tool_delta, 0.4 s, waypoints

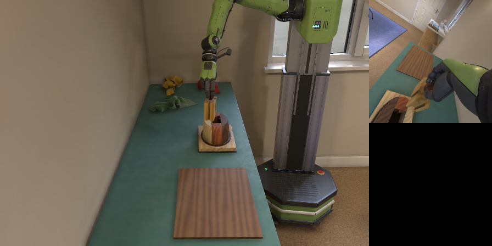R 93 491 1264, 0 100 0, -22 0 -97, 19, tips 15 30 124, 24 63 125, 6 65 125, -10 42 56. Base. Camera 1547, -2 44 90, 100 4 0

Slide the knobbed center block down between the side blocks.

R501502501500500500486t501514496i499494498m500493497r500500501 B462500488
